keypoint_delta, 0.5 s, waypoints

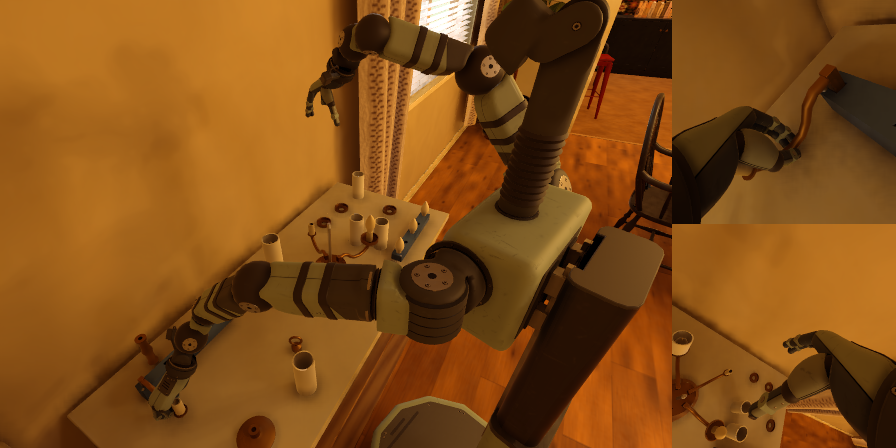R -39 311 861, 0 100 0, -70 0 72, 81, tips 13 -11 103, 20 89 104, 5 90 105, -9 34 55. L -410 836 407, -7 100 4, 52 0 85, 7, tips 13 -29 104, 20 -49 105, 6 -48 105, -8 -34 50. Base. Camera 1642, -1 60 80, 100 2 0

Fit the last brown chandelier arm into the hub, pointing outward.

R500500500t500500500i500500500m500500500r500500501 L500469501497500493504500505t501486495i499506498m499508496r500499497 B500500500
